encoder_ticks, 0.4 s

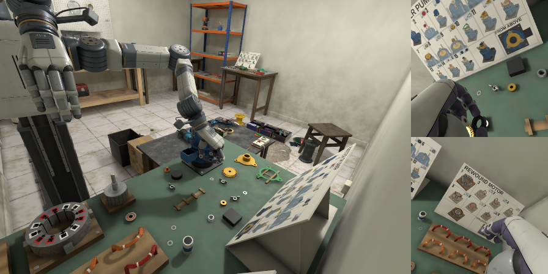R joints 141 -2 -111 104 -81 66 -79, 440 115 387, 0 0 -100, 100 0 0, 96, tips 15 -12 123, 21 106 124, 4 106 125, -13 107 122, -28 104 102. L joints 64 88 -88 111 42 -50 74, 476 494 114, 0 0 -100, -88 -47 0, 8, tips 18 -31 106, 18 -62 108, 6 -45 64, -10 -42 57, -22 -41 52. Torso joints 706. Base. Camera 920 115 537, -69 54 -48, 59 81 6
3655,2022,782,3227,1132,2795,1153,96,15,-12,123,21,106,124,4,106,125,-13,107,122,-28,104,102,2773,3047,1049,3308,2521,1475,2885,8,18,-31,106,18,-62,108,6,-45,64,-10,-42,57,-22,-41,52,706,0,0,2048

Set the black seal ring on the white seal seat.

3656,2022,783,3227,1132,2796,1153,96,15,-12,123,21,106,124,4,106,125,-13,107,122,-28,104,102,2820,3243,1071,3448,2628,1469,2778,0,18,-33,105,18,-59,106,6,-44,65,-10,-41,58,-21,-40,53,706,0,0,2048
